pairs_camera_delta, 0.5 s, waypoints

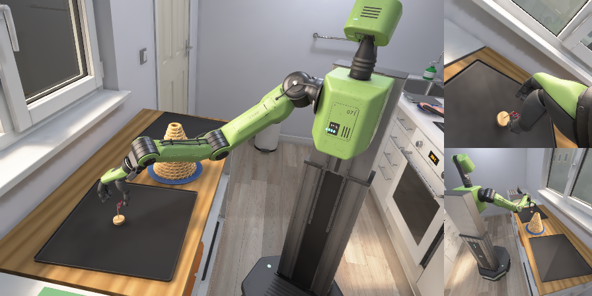R -344 169 978, -8 88 48, -97 -17 16, 55, tips 15 12 124, 21 82 125, 4 82 125, -13 83 122. Base. Camera 758, 7 -87 -49

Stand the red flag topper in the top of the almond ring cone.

position x=-4 y=+65 z=+35 rotation rx=+0.4 ry=-4.3 rz=-2.3 grip=+1 thumb thumb_x=+0 thumb_y=+0 thumb_z=+0 index index_x=+0 index_y=+0 index_z=+0 middle middle_x=+0 middle_y=-1 middle_z=+0 ring ring_x=+0 ring_y=+1 ring_z=+0 | base forward=+0 left=+0 turn_left=+0.0
